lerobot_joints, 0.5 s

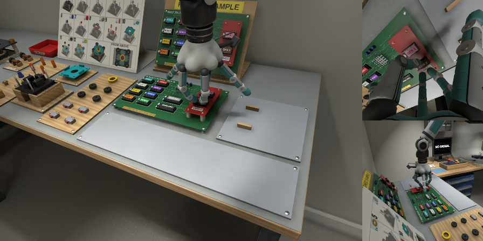R joints -10 52 90 0 38 170, 634 107 60, 0 0 -100, -94 -35 0, 22, tips 0 -19 146, 110 -36 132, 11 15 146, -11 15 146, -113 -37 129. Torso joints 807. Camera 269 -257 406, 48 60 -64, 74 -67 -7
{"j1.pos": -10.5, "j2.pos": 51.7, "j3.pos": 90.0, "j4.pos": 0.1, "j5.pos": 38.5, "j6.pos": 169.9, "grip.pos": 14, "thumb_x.pos": 0.0, "thumb_y.pos": -19.5, "thumb_z.pos": 146.2, "index_x.pos": 110.1, "index_y.pos": -36.1, "index_z.pos": 131.7, "middle_x.pos": 10.9, "middle_y.pos": 15.4, "middle_z.pos": 146.5, "ring_x.pos": -11.2, "ring_y.pos": 15.1, "ring_z.pos": 146.3, "little_x.pos": -112.7, "little_y.pos": -36.9, "little_z.pos": 129.2, "t1.pos": 806.5}

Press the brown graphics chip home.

{"j1.pos": -10.8, "j2.pos": 53.2, "j3.pos": 87.2, "j4.pos": 0.1, "j5.pos": 39.7, "j6.pos": 170.1, "grip.pos": 8, "thumb_x.pos": 0.0, "thumb_y.pos": -15.1, "thumb_z.pos": 145.2, "index_x.pos": 111.8, "index_y.pos": -36.7, "index_z.pos": 130.0, "middle_x.pos": 8.4, "middle_y.pos": 11.9, "middle_z.pos": 146.4, "ring_x.pos": -8.1, "ring_y.pos": 11.5, "ring_z.pos": 146.3, "little_x.pos": -111.7, "little_y.pos": -36.4, "little_z.pos": 130.2, "t1.pos": 806.5}
